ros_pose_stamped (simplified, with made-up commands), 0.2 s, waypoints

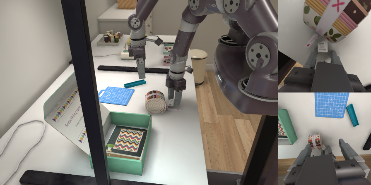R 444 -143 911, -10 -1 -100, 13 -99 0, 94. L 292 -150 761, 3 2 -100, 55 -84 -1, 46. Camera 318 764 1362, 13 -84 -53, -99 -14 -2
right_pose: {position: {x: 0.4438, y: -0.1433, z: 0.9106}, orientation: {x: 0.997, y: 0.066, z: -0.048, w: 0.002}}
right_gripper: {position: 0.0940}
left_pose: {position: {x: 0.2920, y: -0.1498, z: 0.7605}, orientation: {x: -0.958, y: -0.286, z: -0.016, w: 0.007}}
left_gripper: {position: 0.0457}

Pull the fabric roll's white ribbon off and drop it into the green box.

right_pose: {position: {x: 0.4440, y: -0.1440, z: 0.9096}, orientation: {x: 0.997, y: 0.066, z: -0.048, w: 0.002}}
left_pose: {position: {x: 0.2914, y: -0.1493, z: 0.7911}, orientation: {x: -0.958, y: -0.285, z: -0.016, w: 0.006}}
